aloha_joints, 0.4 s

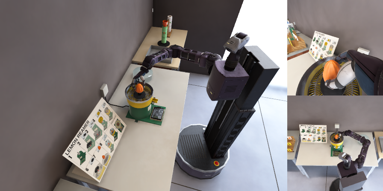R joints 81 48 -77 92 90 -43 48, 591 -80 999, -6 66 -75, 99 12 2, 48, tips 13 8 104, 20 68 105, 6 69 105, -8 36 47, -18 35 43. Torso joints 611. Base. Camera 600 804 1823, -3 -70 -72, -100 6 -2
[1.419, 0.830, -1.340, 1.597, 1.565, -0.746, 0.840, 0.59, 0.013, 0.008, 0.104, 0.020, 0.068, 0.105, 0.006, 0.069, 0.105, -0.008, 0.036, 0.047, -0.018, 0.035, 0.043, 0.611, 0.000, 0.000, 0.000]

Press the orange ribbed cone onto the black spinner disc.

[1.367, 0.721, -1.216, 1.321, 1.926, -0.957, 0.258, 0.41, 0.012, 0.031, 0.101, 0.019, 0.057, 0.103, 0.006, 0.056, 0.102, -0.009, 0.036, 0.047, -0.018, 0.035, 0.043, 0.611, 0.000, 0.000, 0.000]
